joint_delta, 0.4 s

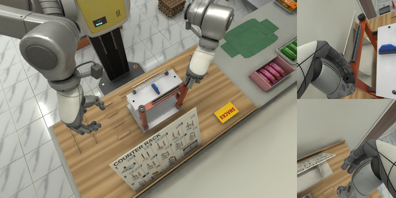R joints 135 69 -119 112 104 -74 120, 632 -252 1244, 2 33 -94, 53 -81 -27, 37, tips 14 24 134, 26 77 136, 7 78 135, -11 43 71. L joints 112 64 -103 112 105 -36 11, 645 113 1131, 0 1 -100, -57 82 1, 20, tips 15 -31 134, 26 -68 135, 6 -68 135, -11 -47 60. Torso joints 732. Base. Camera 832 -191 1701, -33 19 -92, 54 84 -2

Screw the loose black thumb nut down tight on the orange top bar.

R501501500502500500501500t500500500i500500500m500499500r500500500 L373476696381695322098486t499492498i500504498m501502499r500500500 B500500500
